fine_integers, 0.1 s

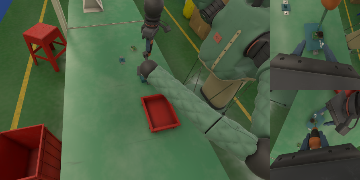R 611 -50 218, 0 1 -100, 70 71 1, 29. L 631 -1 75, -26 -59 -77, -92 40 0, 62. Camera 918 559 718, -22 -57 -79, -94 33 2
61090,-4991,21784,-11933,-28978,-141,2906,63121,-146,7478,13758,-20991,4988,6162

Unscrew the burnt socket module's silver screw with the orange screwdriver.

61128,-5050,21609,-11895,-28997,-139,0,63106,-137,7480,13756,-20994,4997,6162
